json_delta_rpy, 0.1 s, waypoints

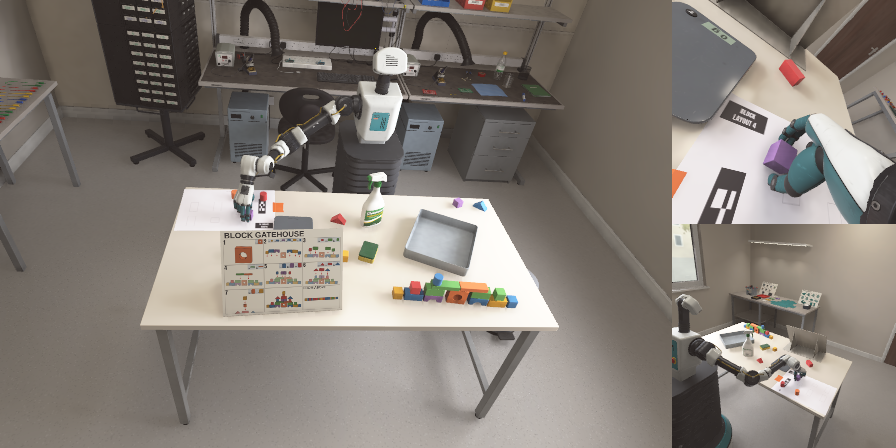R 525 -638 19, 0 0 -100, 97 -22 0, 51, tips 15 14 125, 24 80 126, 7 80 125, -10 40 66, -21 39 59. Base. Camera 2064 -544 1256, -76 15 -63, 11 99 10

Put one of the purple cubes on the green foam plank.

{"arm": {"position": {"x": 0.5, "y": -1.0, "z": 1.3}, "grip": 0.52, "thumb": {"thumb_x": 0.0, "thumb_y": -0.3, "thumb_z": 0.0}, "index": {"index_x": 0.0, "index_y": 0.2, "index_z": 0.0}, "middle": {"middle_x": 0.0, "middle_y": -0.5, "middle_z": 0.0}, "ring": {"ring_x": -0.2, "ring_y": -0.2, "ring_z": -0.4}, "little": {"little_x": 0.3, "little_y": 0.0, "little_z": 0.0}}, "base": {"forward": 0.3, "left": -0.7, "turn_left": -0.1}}
